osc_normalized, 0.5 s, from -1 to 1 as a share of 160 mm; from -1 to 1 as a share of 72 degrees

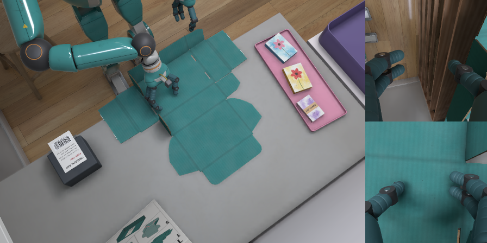R 557 -55 842, 47 1 -88, 15 -99 7, 63, tips 0 -39 145, 12 41 147, -12 41 146. L 343 168 845, 29 -17 -94, 95 -1 30, 62, tips 0 40 145, 12 -39 147, -12 -39 146. Base. Camera 933 -256 1948, -24 17 -96, 56 83 1

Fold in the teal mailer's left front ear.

[0.000, 0.000, 0.000, 0.000, 0.000, 0.000, -0.16, 0.000, -0.021, 0.005, 0.000, 0.000, 0.000, 0.000, 0.000, 0.000, 0.013, 0.002, 0.000, 0.000, 0.000, 0.000, 0.01, 0.000, 0.000, 0.000, 0.000, 0.000, 0.000, 0.000, 0.000, 0.000, 0.000, 0.000, 0.000]
